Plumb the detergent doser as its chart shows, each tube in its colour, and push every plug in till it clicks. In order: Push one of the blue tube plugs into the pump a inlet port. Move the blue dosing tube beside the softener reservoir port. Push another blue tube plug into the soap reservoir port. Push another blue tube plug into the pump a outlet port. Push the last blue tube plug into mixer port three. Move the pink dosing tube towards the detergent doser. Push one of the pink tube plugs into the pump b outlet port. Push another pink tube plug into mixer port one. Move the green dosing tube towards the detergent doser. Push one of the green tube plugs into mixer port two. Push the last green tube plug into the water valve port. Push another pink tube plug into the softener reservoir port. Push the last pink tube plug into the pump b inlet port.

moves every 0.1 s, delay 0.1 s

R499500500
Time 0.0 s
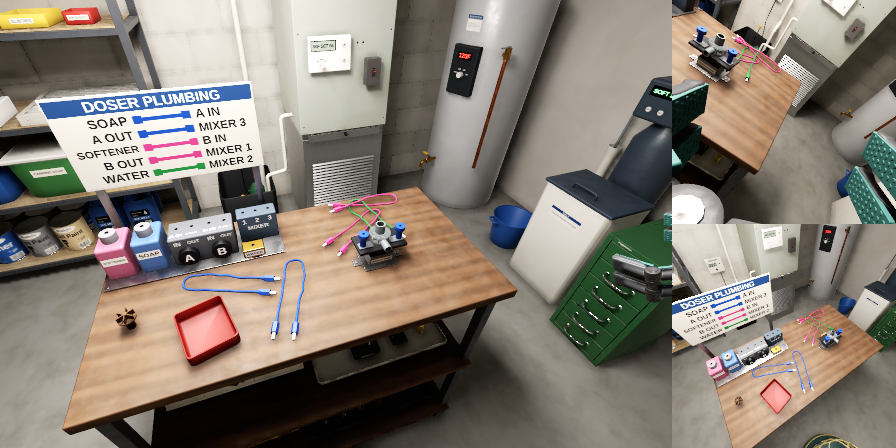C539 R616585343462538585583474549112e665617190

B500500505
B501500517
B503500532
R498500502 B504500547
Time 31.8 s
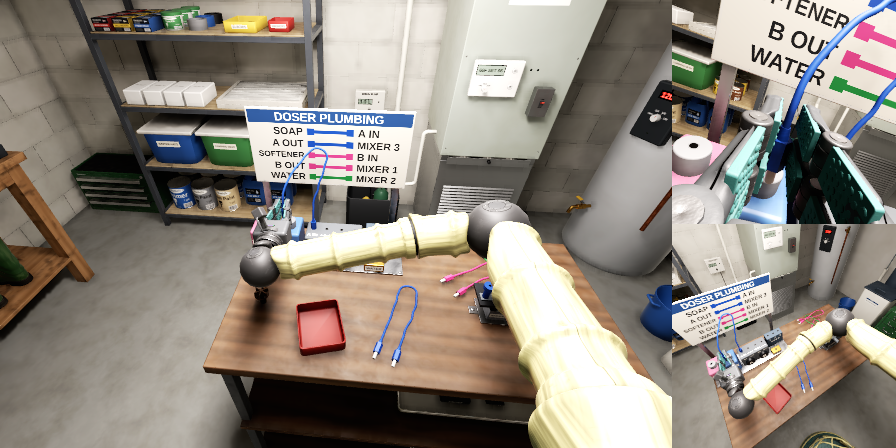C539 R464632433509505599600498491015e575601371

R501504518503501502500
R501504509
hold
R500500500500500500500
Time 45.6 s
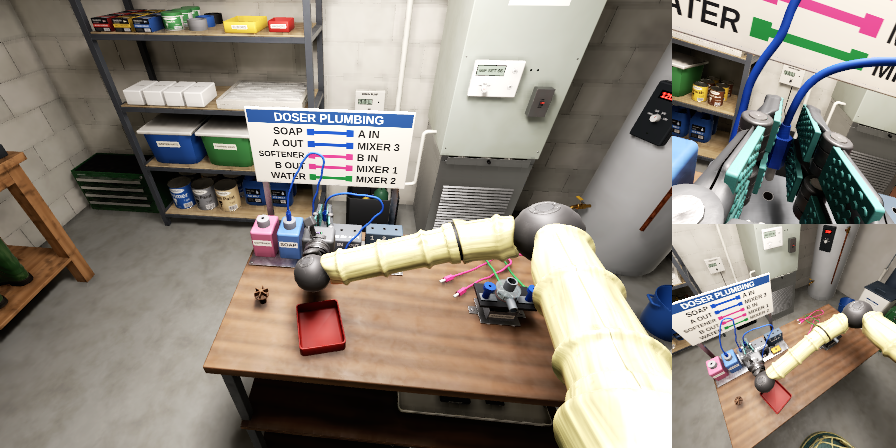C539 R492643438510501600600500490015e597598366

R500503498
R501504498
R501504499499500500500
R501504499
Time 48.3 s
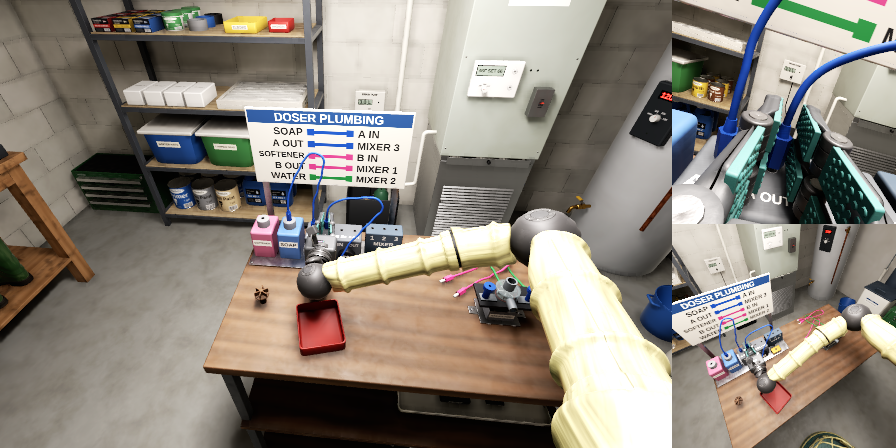C539 R493650439510502600600501490015e596602365

R500516500496500500500
R500518500
R500521500495499500500
R500521500494499500500
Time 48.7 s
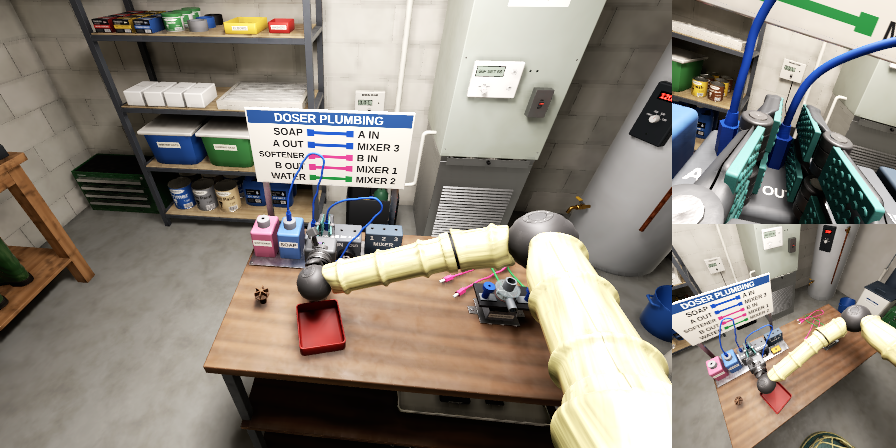C539 R493651439510502599600501490015e596603366

R500522501
R500521501
R500517501495500500500
R500512501497500500500
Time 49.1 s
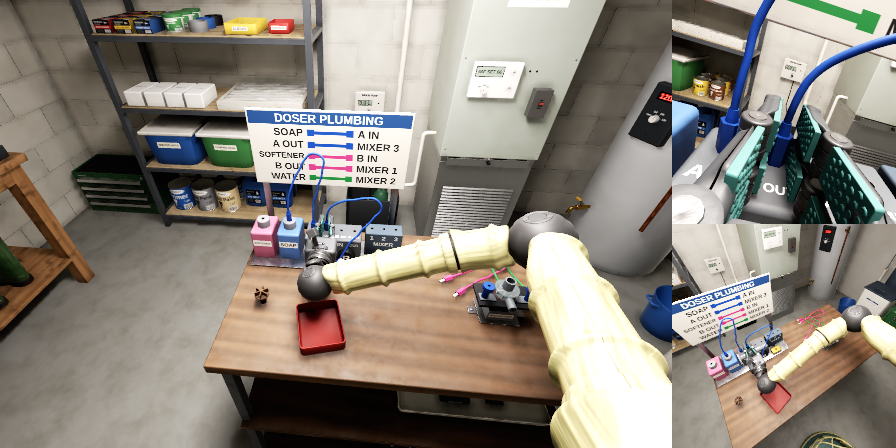C539 R493652439509502600600501490015e596603366

R500508501498500500500
R500505501499500500500
hold
hold
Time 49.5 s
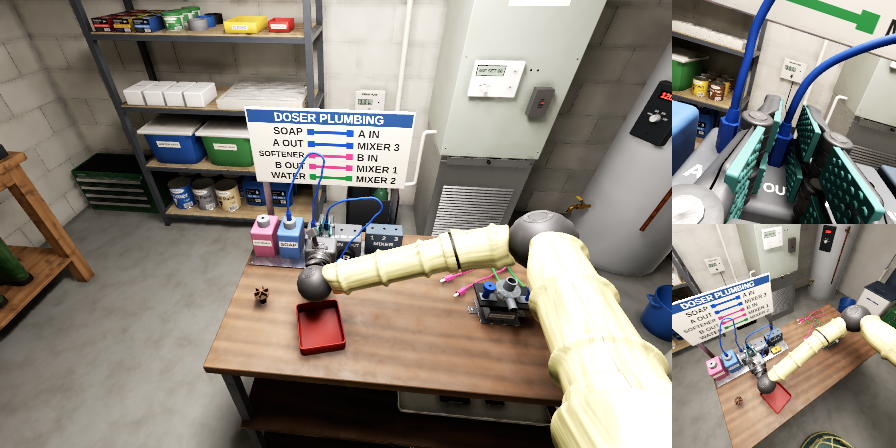C539 R493652438510502600600500490015e596603365

R500501501
R499498501499500500510
R499498501499500500509
R500498500
hold
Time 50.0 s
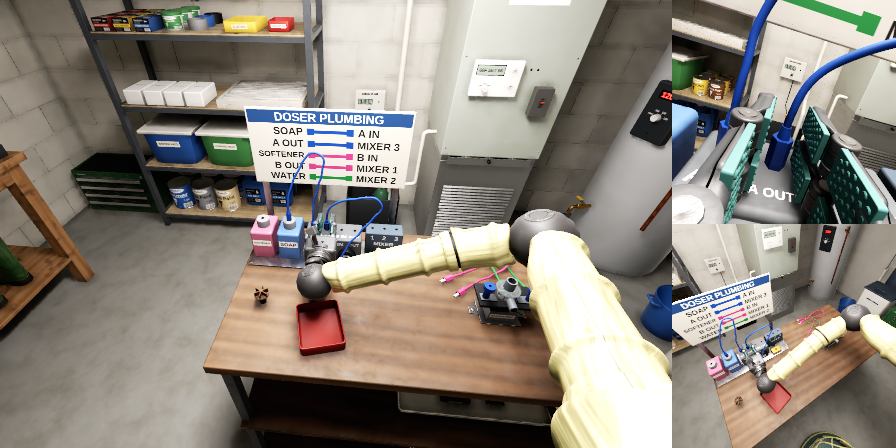C539 R493651438510503599600500490024e596602365

hold
R499500497
R499499493
R498497486
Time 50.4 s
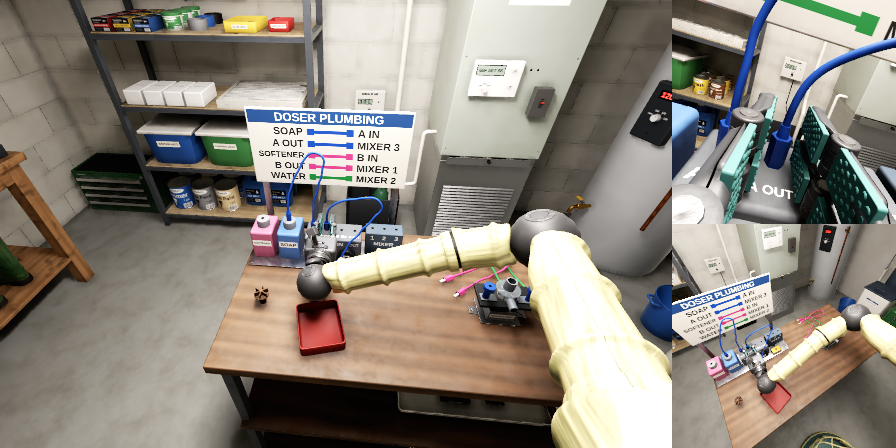C539 R493651437510503599600500490024e596602365

R498496480498500500500
R500496472495500500500
R503496466492500502505
R508497461488499505500
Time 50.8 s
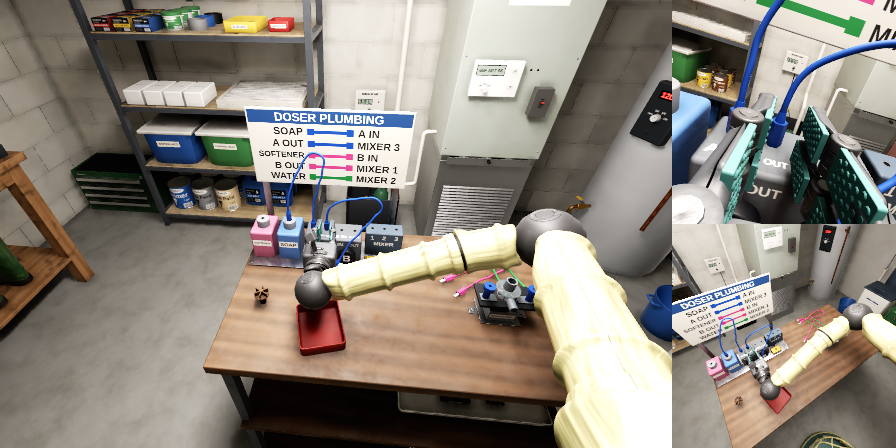C539 R493649427509508599600500491024e598601364

R514500459486498509506
R519507460489497513500
R521515464492497518500
R519523472496497521500
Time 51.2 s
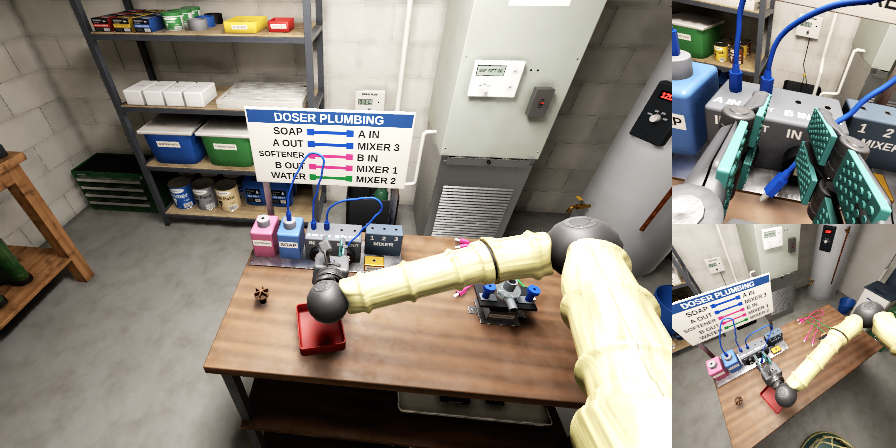C539 R499651410503526596599515493033e610602359

R515529482500497522500
R508531493501497520500
R504529502501497516500
R501520507501498510500
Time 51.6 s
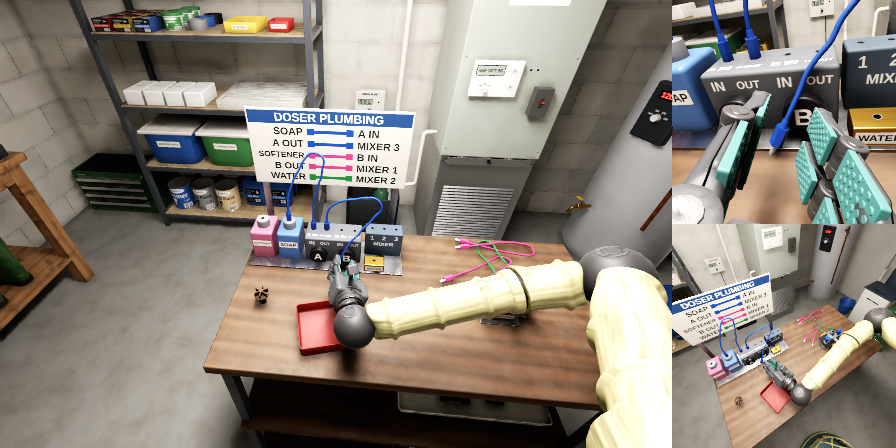C539 R505665404489526596589546497033e625612348

R499511507501499505500
R499504504
R499501501500500501500
hold
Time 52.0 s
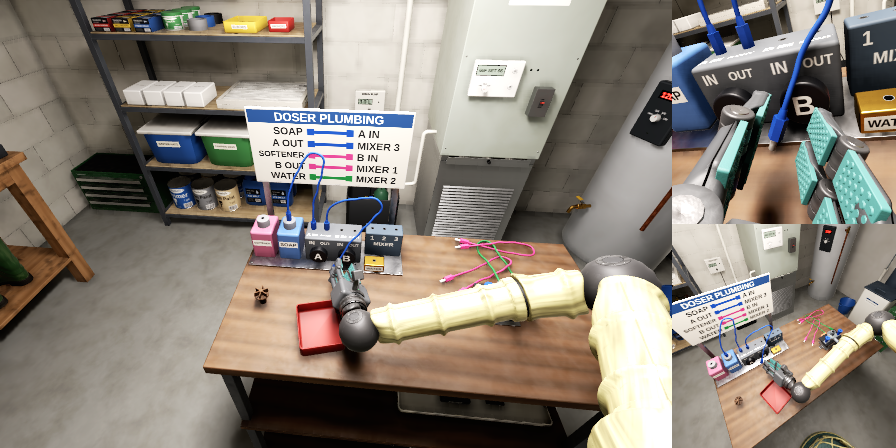C539 R505668406487524596587550499033e625614347

hold
R498500503498503499500
R496501507495506498496
R494502512491511498500
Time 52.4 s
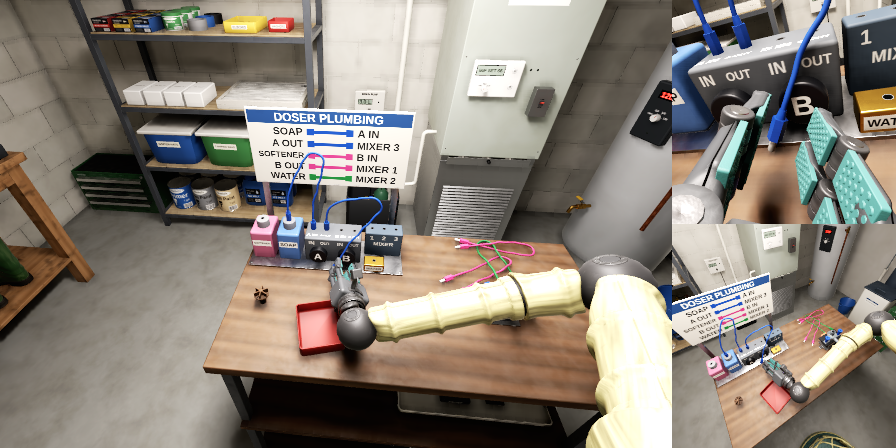C539 R504668408492528596587549493029e622614349

R494502515489515497497
R493502515489514497500
R494503515491511497500
R498504514494507498500
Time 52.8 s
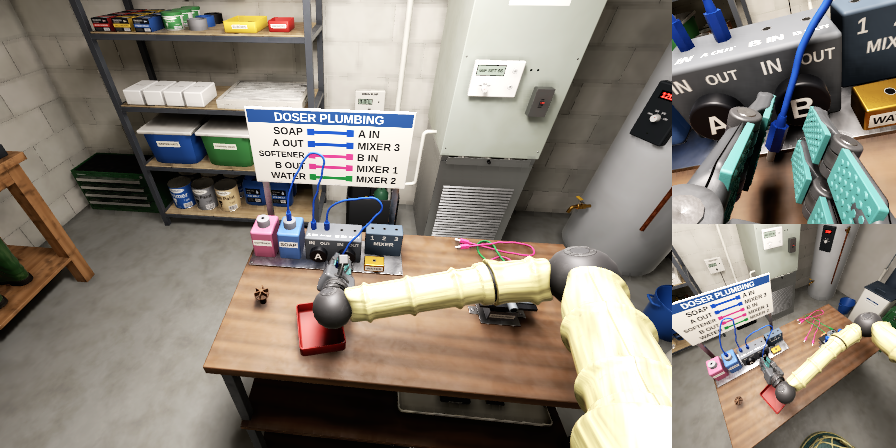C539 R502669413509541591585544471027e614615354

R500505512
R501505509499501500500
R501503506500500500473
R500501503
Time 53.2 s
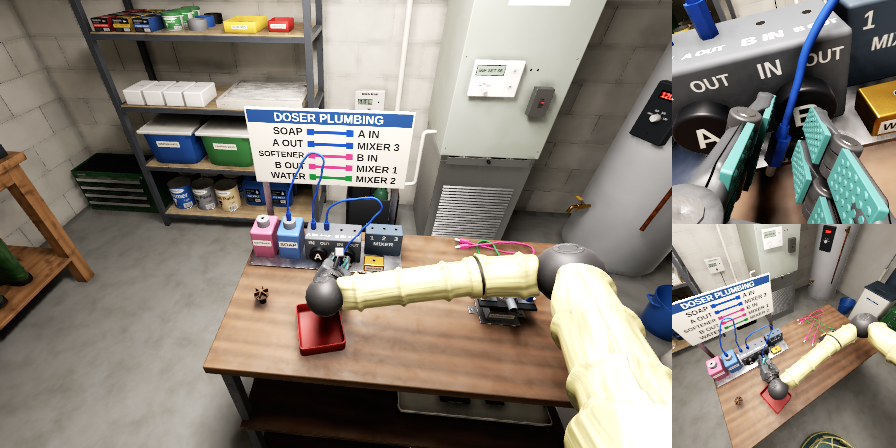C539 R502671418514544589584542466026e609615356

R500500500500500500500
hold
R500499500
R500491497
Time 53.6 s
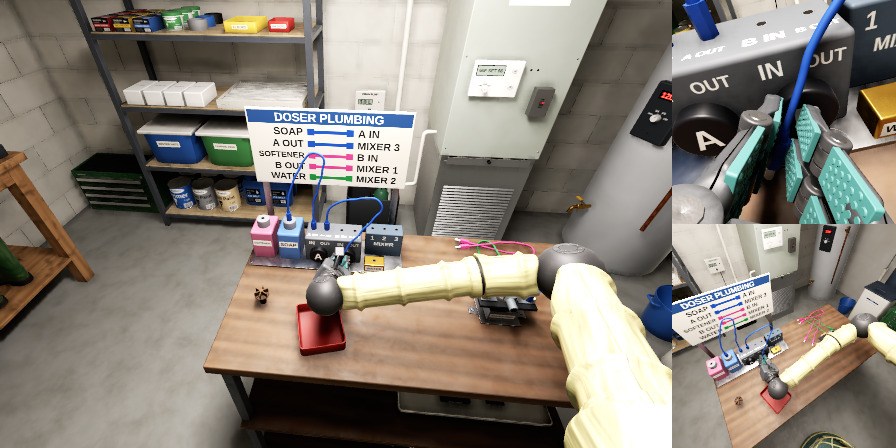C539 R502671419514544589584542466015e609615356

R499482493
R498477491e503495500
R498477492
R499486495
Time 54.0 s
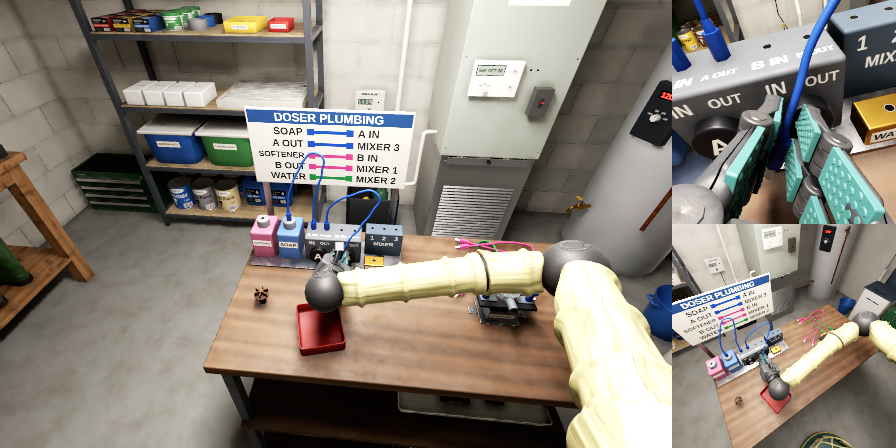C539 R502663416514544589584542466015e610613356

hold
hold
R499500500
hold
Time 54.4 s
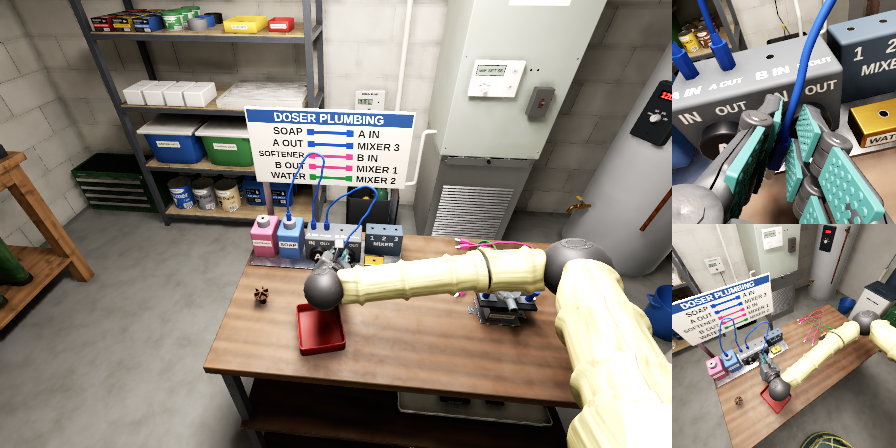C539 R501661415514544589584542466015e611612356

hold
hold
hold
R503493501501499498500
R508485502502498496500
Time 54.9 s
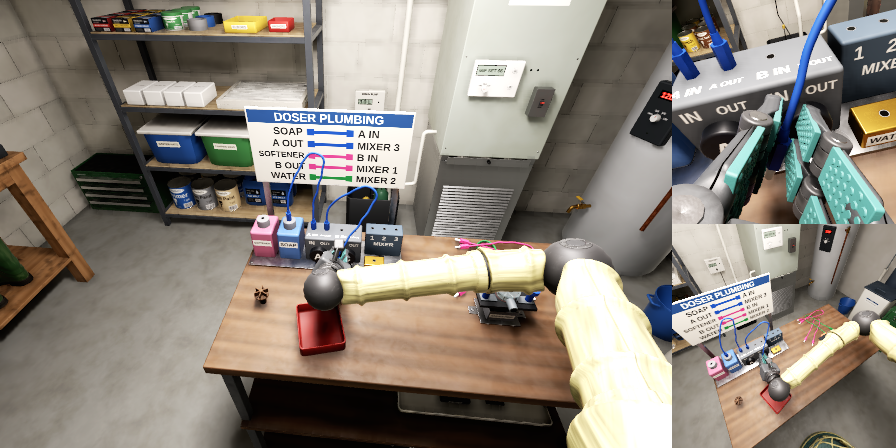C539 R502661415514544589584542466015e611612356

R517476503503496492500
R525470505504495489500
R535468508506494487500
R544471511507493486500
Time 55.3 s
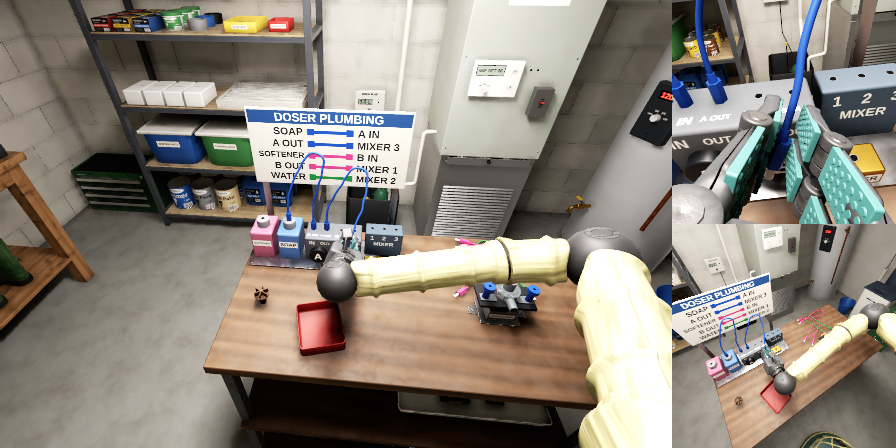C539 R513648418513536592592529475015e621601353

R552477512508493485500
R555483513508494485500
R550489518508495487500
R542493524508496488500
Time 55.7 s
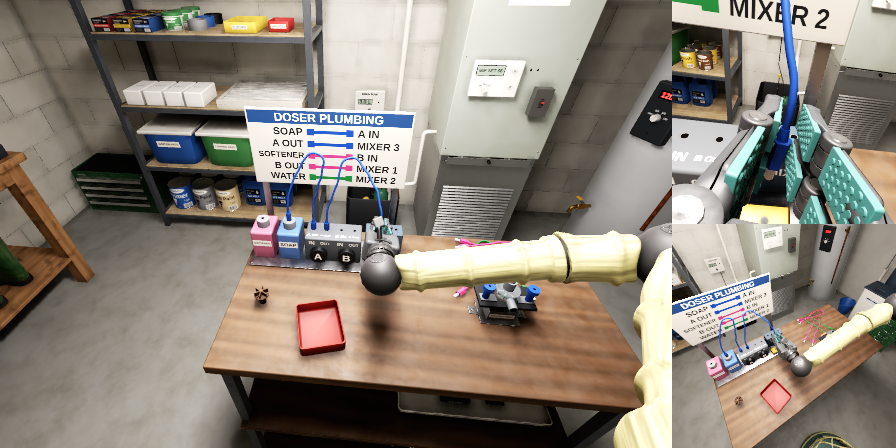C539 R533641423511524597598513486015e636593344

R529499529507497490500e514497487
R516504530505498493500e504503496
R507506524503499496500
R502505516
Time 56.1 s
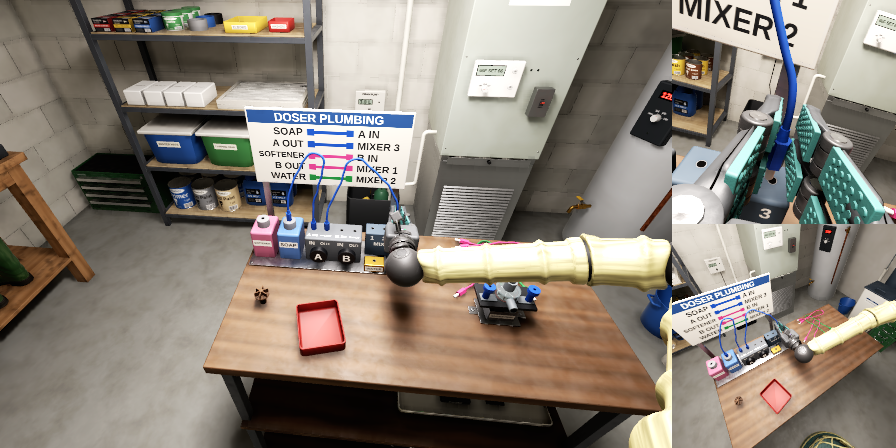C539 R544641435509514599600501490015e643591338

R499502507501500500500
R499500502
hold
hold
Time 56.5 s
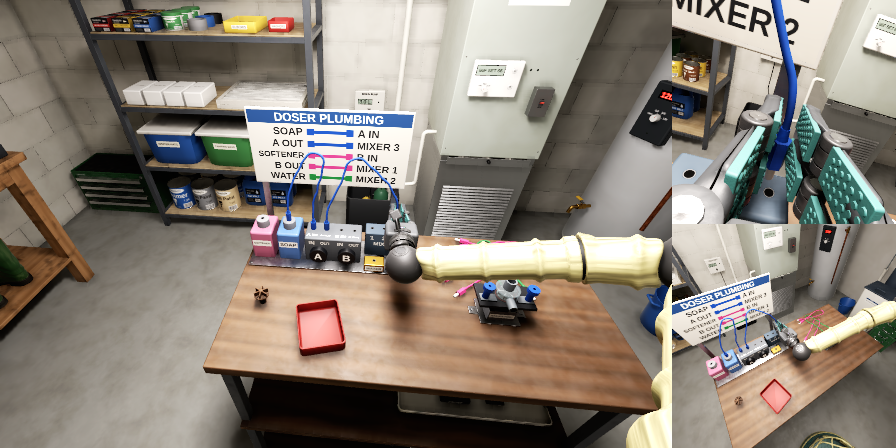C539 R544642438509512599600500491015e642591339

hold
hold
R499499499
R498499499
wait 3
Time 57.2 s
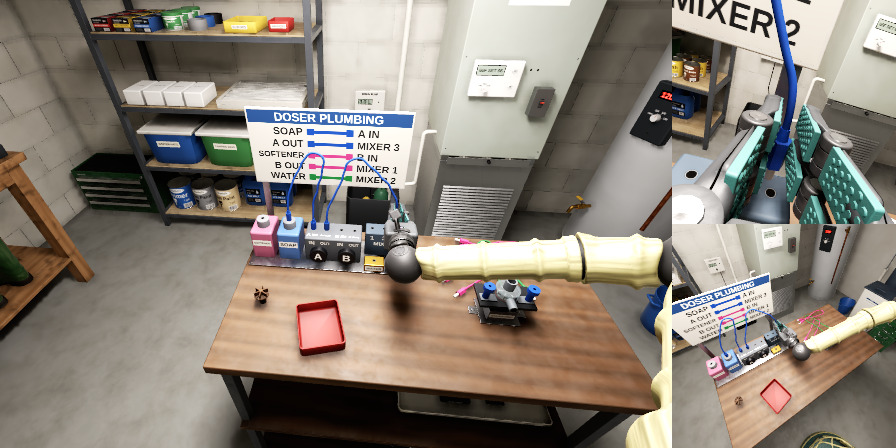C539 R544642438509512599600500490015e642591339

R500500499
R501502499
R501504499
R501504498499500500500
R501503498
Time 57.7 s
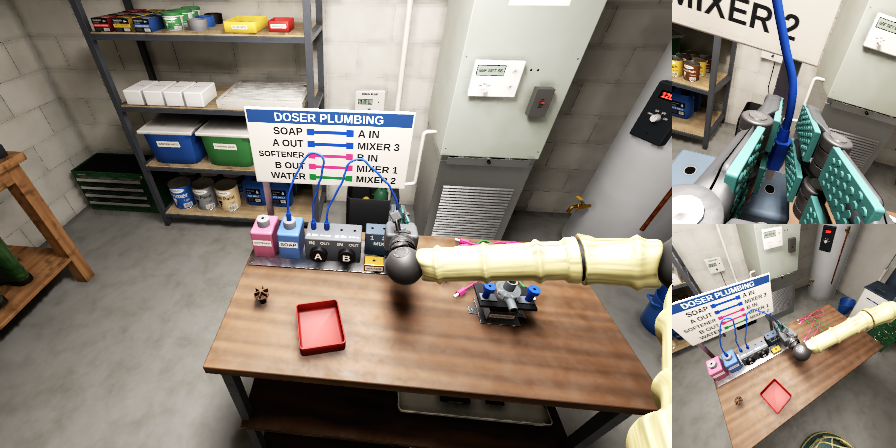C539 R545643438509513599600500490015e642592338

R501503498
R501504498
R501504499
R501503500
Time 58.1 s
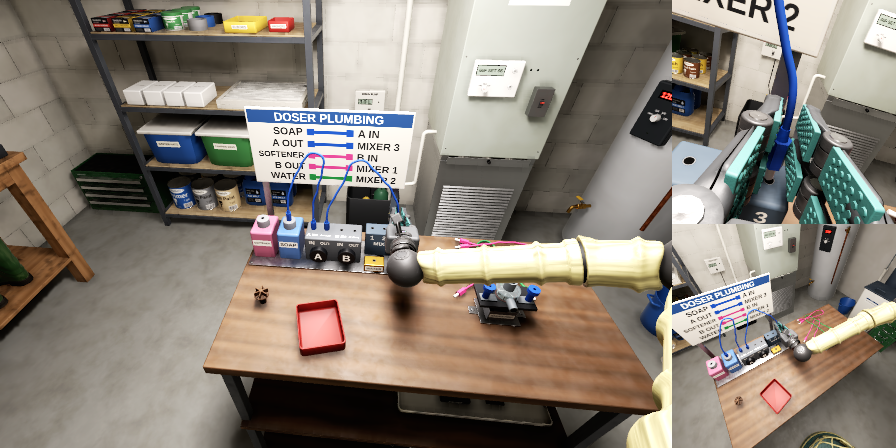C539 R545645437509513599600500490015e643592338

R500503500
R500503501
R500502502
R500502502
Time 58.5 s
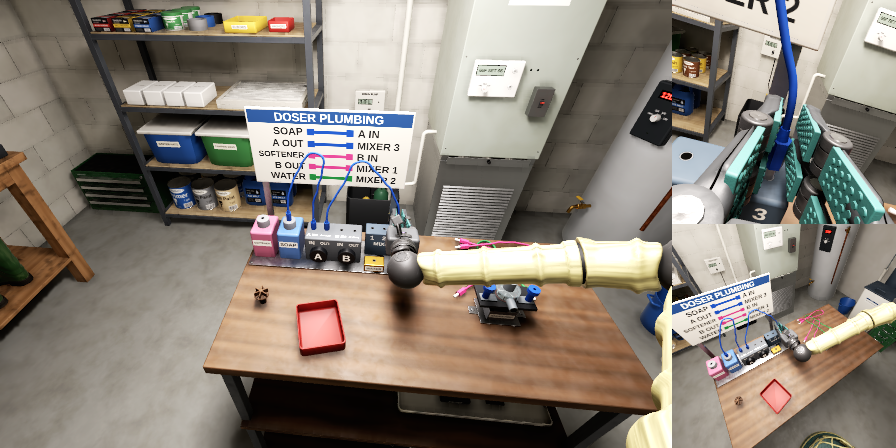C539 R546646438509513599600500491015e642593338

R500502501
R500502501
R500502502
R499499500
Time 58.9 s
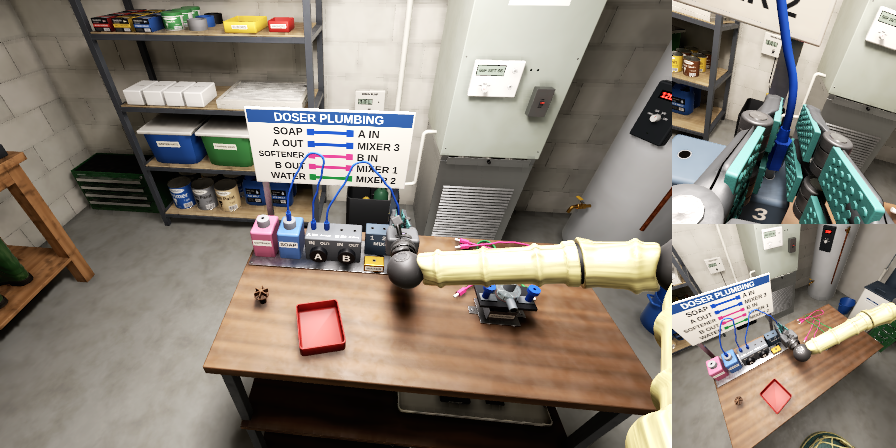C539 R546647438509513599600500491015e642593339

R500499500
hold
hold
hold
hold
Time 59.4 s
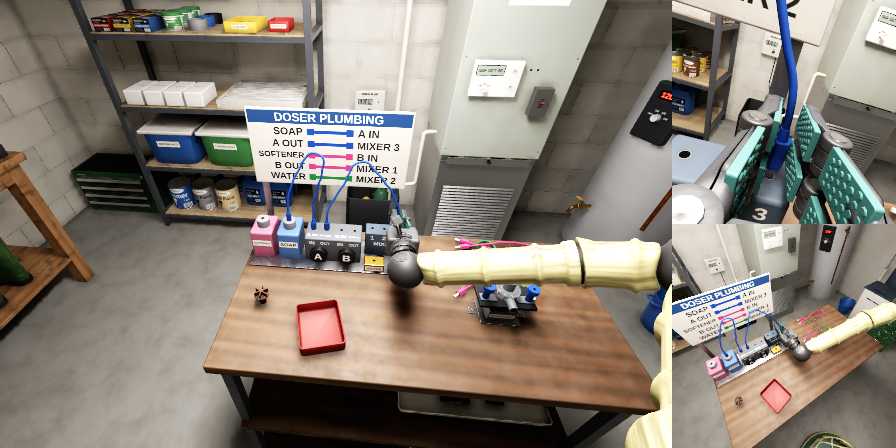C539 R546647438509513599600500491015e642593338

R500503500
R500506500
hold
R500504500499500500500
hold
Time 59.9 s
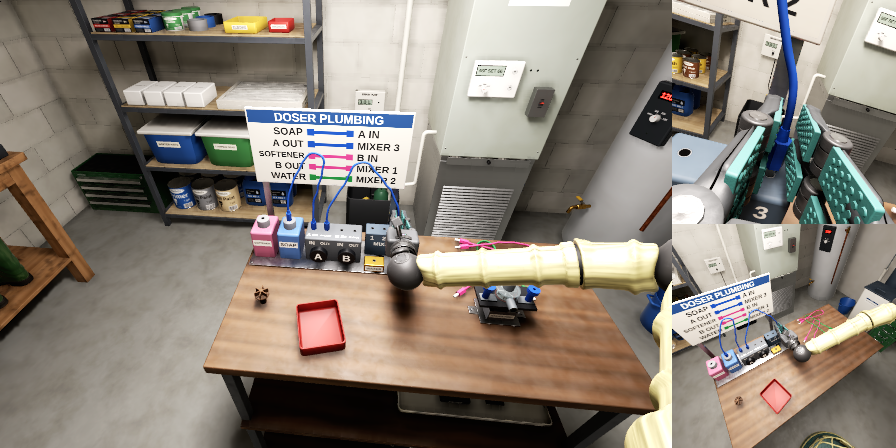C539 R546648438509512599600500491015e642593339

hold
R500508500
R500511500
R500513500498500500500
R500513500497500500500
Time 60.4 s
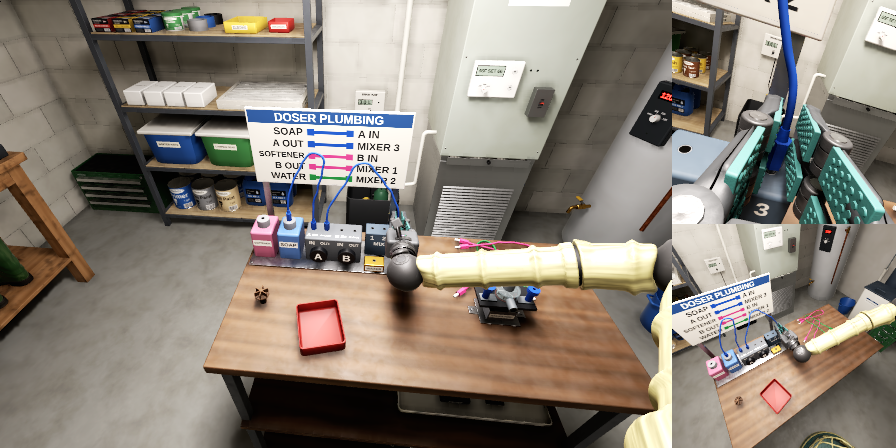C539 R546649438509512599600500491015e642594339

R500517501496500500500
R500520501495500500500
R500523500494499500500
R500524500494499500500
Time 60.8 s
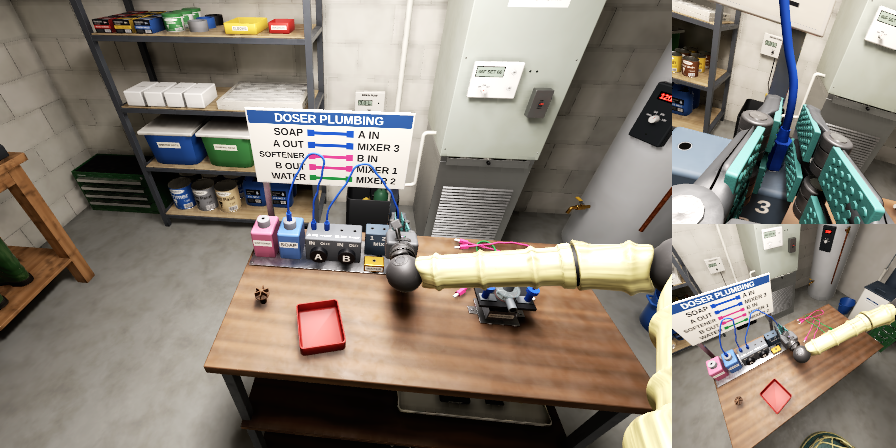C539 R546650439510513599600500490015e641595340

R500522500
R500521500
R500517500495500500500
R500513500496500500500
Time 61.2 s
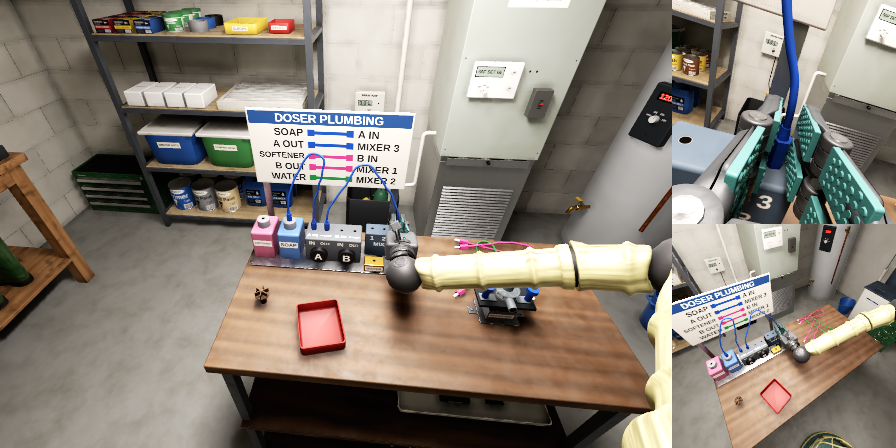C539 R546651439509513599600500491015e641595341

R500509500498499500500
R500506500499499500500
R500505500
hold
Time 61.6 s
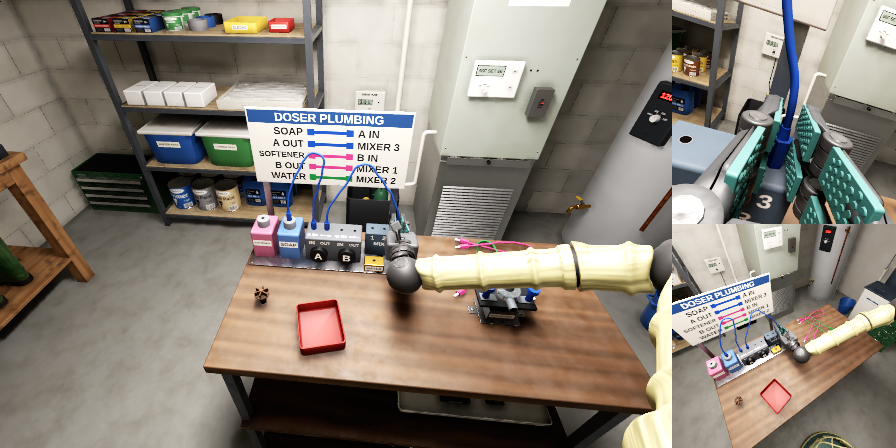C539 R546651438509512599600500491015e641595340

hold
R500501501
R500498501499500500510
R500498500499500500509
hold
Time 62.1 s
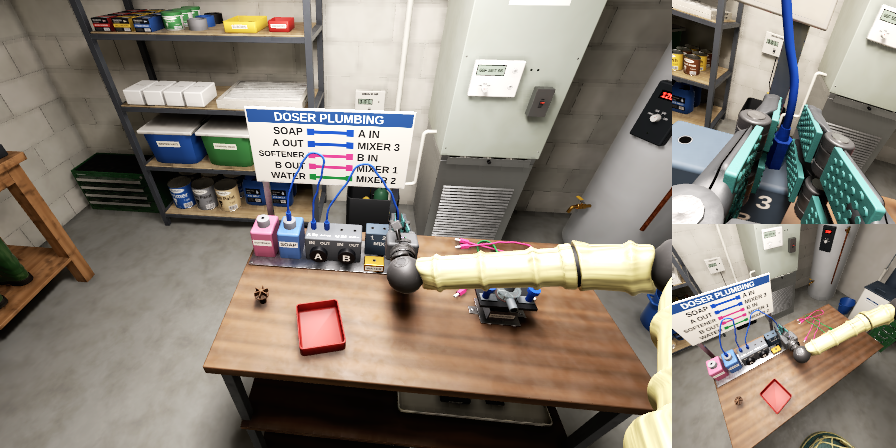C539 R546651438509513599600500491024e641594339

R499499499
hold
R499499497
R499499492
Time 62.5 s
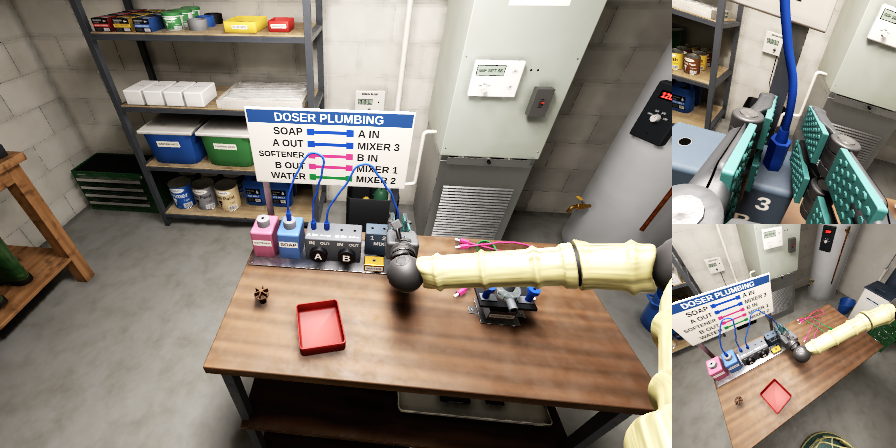C539 R546650438509514599600500491024e642594339

R499497483499501500500
R499495476497503501500
R504495469493506502500
R511495466490510503505
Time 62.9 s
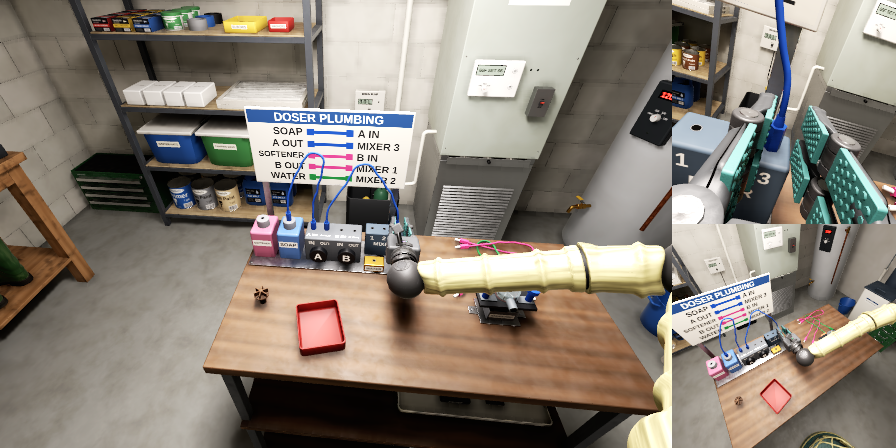C539 R546649430512517598599501488024e643593337

R525497467486514506500
R538499471483517508510
R548501481482519510500e523492476
R554503493482520512505
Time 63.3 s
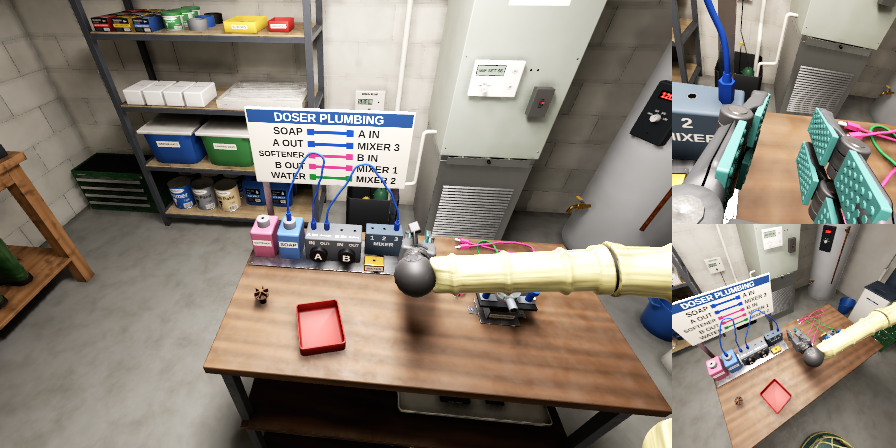C539 R562648416531543585593506463035e652589329

R558505505483521514500
R559503514484521516506
R559503518486521518500
R560503519489522520500
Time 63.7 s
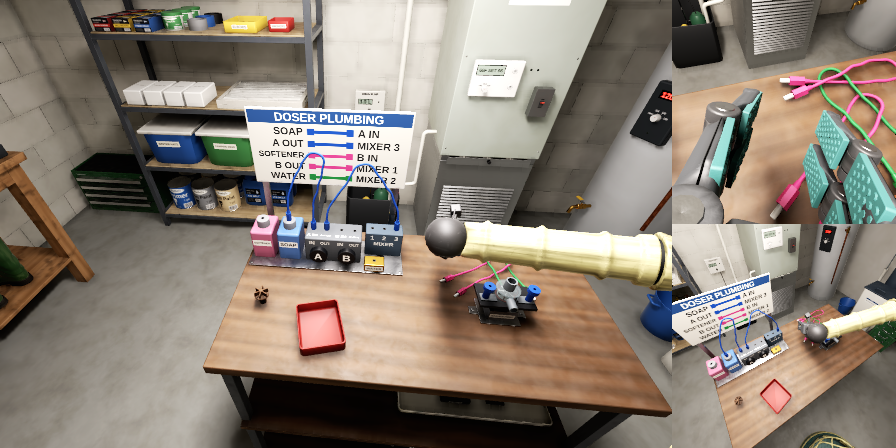C539 R584650419540566563577513438046e658586321

R560503519491522521503
R559502519493522521500e512499481
R559502519495523522500
R558504519497523522500
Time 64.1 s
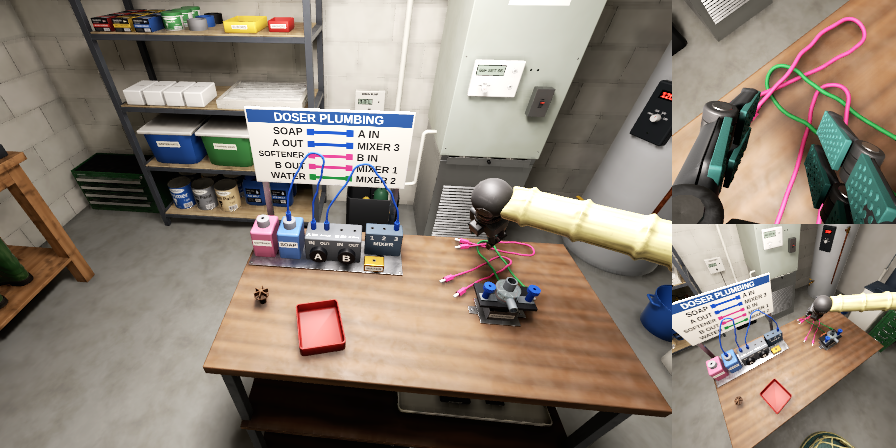C539 R610651428533585541546524414049e664583312

R557504519500521521500
R553506519501519518500
R544512516502515514500
R531517514502510509500
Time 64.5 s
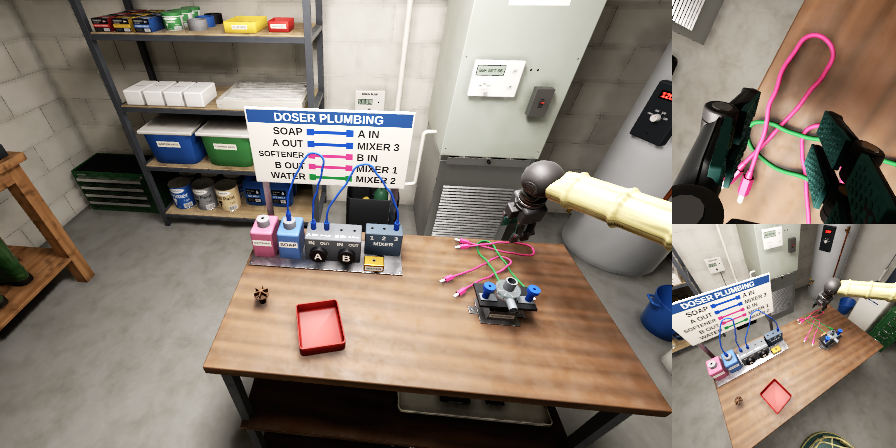C539 R634654437517593532509531405049e667583307

R517517509501505504500
R506514505501502501500
R500507502
hold
